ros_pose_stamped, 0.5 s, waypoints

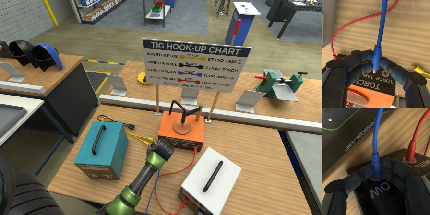R 224 -156 68, 37 36 -85, 43 75 50, 7, tips 0 -11 143, 12 14 147, -12 13 146. L 465 70 153, 25 -25 -94, 10 97 -23, 7, tips 0 12 145, 12 -12 146, -12 -12 145. Base. Camera 107 14 979, 66 11 -74, 17 -99 0
right_pose: {position: {x: 0.2241, y: -0.1562, z: 0.0676}, orientation: {x: 0.268, y: 0.925, z: 0.234, w: 0.134}}
right_gripper: {position: 0.0074}
right_thumb: {thumb_x: 0.0000, thumb_y: -0.0115, thumb_z: 0.1429}
right_index: {index_x: 0.0115, index_y: 0.0135, index_z: 0.1468}
right_middle: {middle_x: -0.0115, middle_y: 0.0125, middle_z: 0.1456}
left_pose: {position: {x: 0.4653, y: 0.0698, z: 0.1533}, orientation: {x: 0.034, y: 0.983, z: -0.121, w: 0.130}}
left_gripper: {position: 0.0074}
left_thumb: {thumb_x: 0.0000, thumb_y: 0.0125, thumb_z: 0.1448}
left_index: {index_x: 0.0115, index_y: -0.0124, index_z: 0.1457}
left_middle: {middle_x: -0.0115, middle_y: -0.0116, middle_z: 0.1449}
base: {forward: 0.0000, left: 0.0000, turn_left: 0.000}

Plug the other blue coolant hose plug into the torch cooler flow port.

right_pose: {position: {x: 0.2218, y: -0.1545, z: 0.0676}, orientation: {x: 0.269, y: 0.925, z: 0.231, w: 0.134}}
right_gripper: {position: 0.0000}
right_thumb: {thumb_x: 0.0000, thumb_y: -0.0126, thumb_z: 0.1430}
right_index: {index_x: 0.0115, index_y: 0.0145, index_z: 0.1468}
right_middle: {middle_x: -0.0115, middle_y: 0.0134, middle_z: 0.1456}
left_pose: {position: {x: 0.4676, y: 0.0682, z: 0.1533}, orientation: {x: 0.034, y: 0.984, z: -0.121, w: 0.129}}
left_gripper: {position: 0.0000}
left_thumb: {thumb_x: 0.0000, thumb_y: -0.0175, thumb_z: 0.1278}
left_index: {index_x: 0.0115, index_y: 0.0147, index_z: 0.1307}
left_middle: {middle_x: -0.0115, middle_y: 0.0125, middle_z: 0.1319}
base: {forward: 0.0000, left: 0.0001, turn_left: 0.000}
